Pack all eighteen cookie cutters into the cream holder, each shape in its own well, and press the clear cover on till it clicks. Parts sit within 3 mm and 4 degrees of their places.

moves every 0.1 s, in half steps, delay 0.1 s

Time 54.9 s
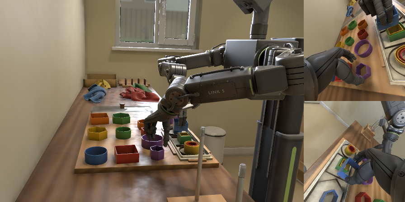C513 R531571483500600500507500400048t513508605i520568606m505568605r492535547l482535543e521528580 L508575445500600500563501422057t512495605i520426606m506426605r492466555l482467550e587512398

hold
hold
R504500501
hold
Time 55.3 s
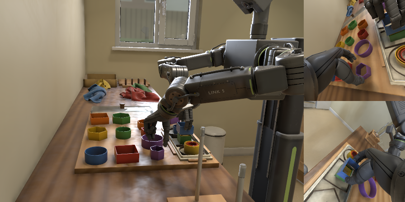C513 R533572478501600500516500401048t513508605i520568606m505568605r492535547l482535543e521529575 L508575445500600500563501422057t512495605i520426606m506426605r492466555l482467550e587512398

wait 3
R501500504 L501496504
hold
hold
R501498504 L503498503
hold
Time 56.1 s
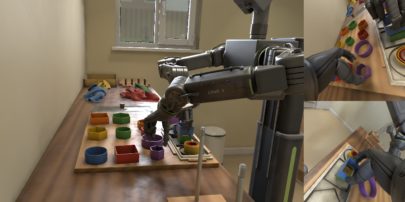C513 R533572478501600500516500401048t513508605i520568606m505568605r492535547l482535543e521529575 L508575445500600500563501422057t512495605i520426606m506426605r492466555l482467550e587512398

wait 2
R502502500 L499514504
R502506499500498502500 L499528504498498500500
R502514499 L499540504
R502518500 L500542502t500497500i500502500m500503500
